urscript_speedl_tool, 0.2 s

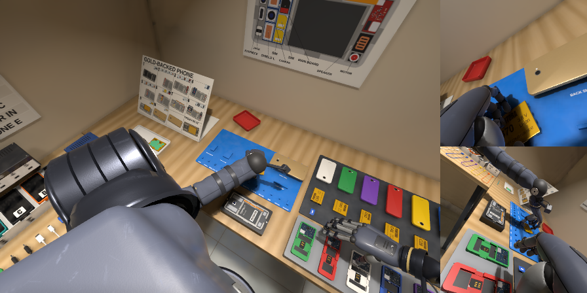R 361 626 128, -19 97 18, -70 -26 67, 96, tips 15 -12 123, 21 106 124, 4 106 125, -13 107 122, -28 104 102. L 156 708 452, 1 100 3, -25 3 -97, 32, tips 16 -15 108, 16 -79 109, 6 -44 74, -10 -40 66, -21 -39 60. Base. Head 51 51. Camera 715, 0 78 63, 100 0 0

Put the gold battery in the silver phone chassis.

speedl(in_tool([0.000, 0.000, 0.000, 0.00, 0.00, 0.00]), a=5) # right
rq_move(0) # right
set_thumb([0.000, 0.000, 0.000]) # right
set_index([0.000, 0.000, 0.000]) # right
set_middle([0.000, 0.000, 0.000]) # right
set_ring([0.000, 0.000, 0.000]) # right
set_little([0.000, 0.000, 0.000]) # right
speedl(in_tool([0.000, -0.002, -0.015, 0.00, 0.00, 0.00]), a=5) # left
rq_move(211) # left
set_thumb([0.000, 0.000, 0.000]) # left
set_index([0.000, 0.000, 0.000]) # left
set_middle([0.000, 0.000, -0.008]) # left
set_ring([0.000, 0.000, -0.011]) # left
set_little([0.003, 0.000, -0.006]) # left
set_base([0.000, 0.000, 0.00])
set_head([0.00, 0.00])
